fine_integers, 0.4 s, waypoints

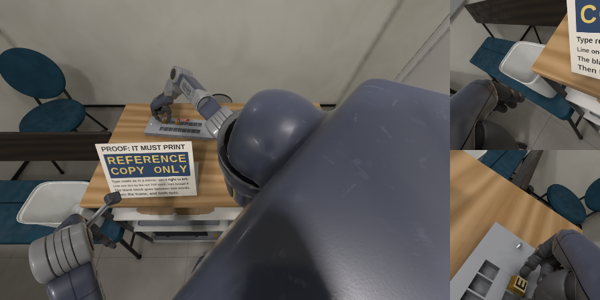R 603 -473 36, -2 7 -100, 92 40 1, 13, tips 16 27 125, 16 67 126, 6 44 69, -10 41 62, -22 40 56. L 429 3 97, 0 0 -100, -100 0 0, 96, tips 15 12 123, 21 -106 124, 4 -106 125, -13 -107 122, -28 -104 102. Base. Head -62 54. Camera 68 -67 639, 27 -52 -81, -88 -47 0
60264,-47321,3614,-16901,-25853,-726,1299,1558,2740,12464,1555,6690,12555,632,4388,6873,-1000,4147,6179,-2150,4018,5597,42851,348,9692,22215,-22210,-46,9600,1502,1198,12309,2112,-10566,12423,401,-10620,12530,-1256,-10690,12154,-2816,-10436,10223,0,0,0,-10832,9431

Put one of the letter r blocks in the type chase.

60242,-47309,6021,-16900,-25852,-723,1349,1573,2643,12468,1530,6565,12550,635,4458,7297,-1000,4151,6459,-2150,4018,5797,42871,376,9680,22214,-22211,-21,9600,1502,1197,12309,2112,-10565,12424,401,-10619,12530,-1256,-10690,12154,-2816,-10435,10223,-15,-8,-4,-10812,9423
